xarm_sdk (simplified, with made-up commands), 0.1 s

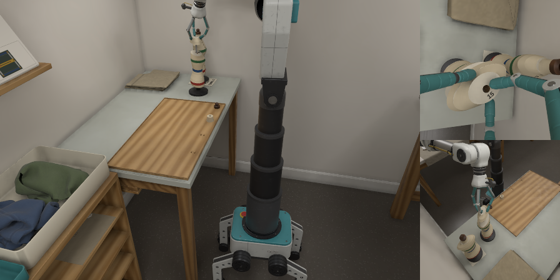R 435 -660 1144, 24 -38 -89, -53 -82 21, 30, tips 0 -29 198, 5 3 192, -25 15 199. Base. Camera 44 1159 1652, 15 -83 -55, -99 -16 -3
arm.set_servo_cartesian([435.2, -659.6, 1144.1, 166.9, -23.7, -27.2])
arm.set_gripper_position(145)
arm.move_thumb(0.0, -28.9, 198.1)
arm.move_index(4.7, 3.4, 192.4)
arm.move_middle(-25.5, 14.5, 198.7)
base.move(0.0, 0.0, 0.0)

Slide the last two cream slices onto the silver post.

arm.set_servo_cartesian([435.3, -660.2, 1132.5, 166.9, -23.7, -27.2])
arm.set_gripper_position(73)
arm.move_thumb(0.0, -12.5, 193.7)
arm.move_index(4.4, 3.1, 192.3)
arm.move_middle(-9.1, -8.0, 190.8)
base.move(0.1, 0.1, 0.0)
